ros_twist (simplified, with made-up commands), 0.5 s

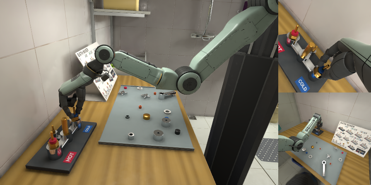R 637 -439 89, 3 -1 -100, 88 -47 3, 0, tips 6 44 149, 33 67 150, 8 54 92, -14 49 82. Base. Camera 896 143 456, -67 -62 -41, -69 72 5

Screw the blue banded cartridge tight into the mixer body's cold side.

twist: {linear: {x: 0.000, y: 0.000, z: 0.000}, angular: {x: 0.00, y: 0.00, z: 0.00}}
gripper: {position: 0.000}
thumb: {thumb_x: 0.009, thumb_y: 0.000, thumb_z: -0.005}
index: {index_x: -0.010, index_y: 0.003, index_z: -0.002}
middle: {middle_x: 0.000, middle_y: 0.000, middle_z: 0.000}
ring: {ring_x: 0.000, ring_y: 0.000, ring_z: 0.000}
cmd_vel: {linear: {x: 0.000, y: 0.000}, angular: {z: 0.000}}
